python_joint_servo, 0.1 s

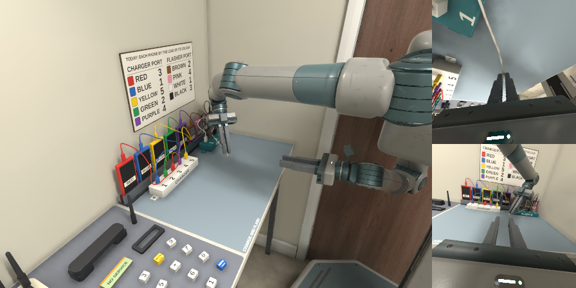R joints -4 5 -78 123 -73 -67 -123, 371 133 113, 96 28 -10, 28 -96 1, 26. L joints 86 5 -120 46 -66 101 9, 638 153 58, -50 28 -82, -48 -88 0, 8. Torso joints 727. Base. Camera 7 814 569, 64 -61 -46, -69 -72 -1
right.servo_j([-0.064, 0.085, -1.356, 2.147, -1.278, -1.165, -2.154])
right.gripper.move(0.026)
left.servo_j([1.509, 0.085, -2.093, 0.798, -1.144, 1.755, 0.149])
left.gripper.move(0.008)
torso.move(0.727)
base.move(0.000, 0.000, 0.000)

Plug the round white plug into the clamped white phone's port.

left.servo_j([1.598, 0.119, -2.065, 0.884, -1.112, 1.815, 0.191])
left.gripper.move(0.000)
